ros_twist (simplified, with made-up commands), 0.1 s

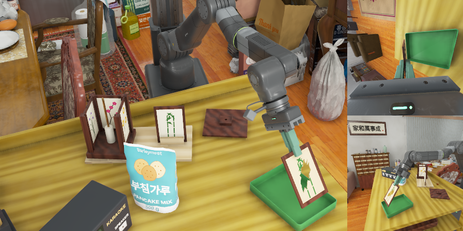R 847 214 1054, 53 25 -81, -74 -34 -58, 4. Camera 1731 -189 1906, -80 8 -60, 15 99 -8

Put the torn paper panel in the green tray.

twist: {linear: {x: 0.022, y: 0.011, z: -0.114}, angular: {x: 0.00, y: 0.00, z: 0.00}}
gripper: {position: 0.005}
